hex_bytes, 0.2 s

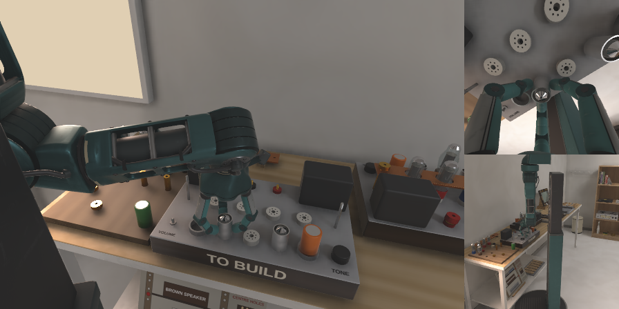R -6 400 397, 1 100 2, 13 2 -99, 31, tips 0 -25 152, 20 12 152, -20 12 151. Base. Camera 497, 1 52 85, 100 -2 0

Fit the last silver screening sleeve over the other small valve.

7FC8017DA800800800C4380080080081480E8017F4807800800800800
